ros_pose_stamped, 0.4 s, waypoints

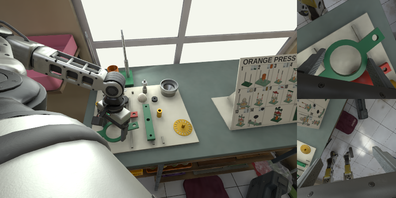R 505 -212 407, 0 0 -100, 0 -100 0, 110. L 209 328 65, -24 1 -97, -11 99 3, 90. Base. Head 41 48. Camera 99 52 539, 50 44 -74, 66 -75 0
right_pose: {position: {x: 0.5047, y: -0.2119, z: 0.4068}, orientation: {x: -1.000, y: 0.000, z: -0.001, w: 0.001}}
right_gripper: {position: 0.1100}
left_pose: {position: {x: 0.2094, y: 0.3275, z: 0.0655}, orientation: {x: 0.054, y: -0.991, z: -0.011, w: 0.118}}
left_gripper: {position: 0.0900}
base: {forward: 0.0000, left: 0.0000, turn_left: 0.000}
head: {pan: 0.722, tilt: 0.837}

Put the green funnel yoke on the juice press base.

right_pose: {position: {x: 0.5046, y: -0.2120, z: 0.4067}, orientation: {x: -1.000, y: 0.000, z: -0.001, w: 0.001}}
left_pose: {position: {x: 0.2325, y: 0.3573, z: 0.0977}, orientation: {x: 0.273, y: -0.958, z: -0.030, w: 0.084}}
left_gripper: {position: 0.0800}
base: {forward: 0.0000, left: 0.0001, turn_left: 0.000}
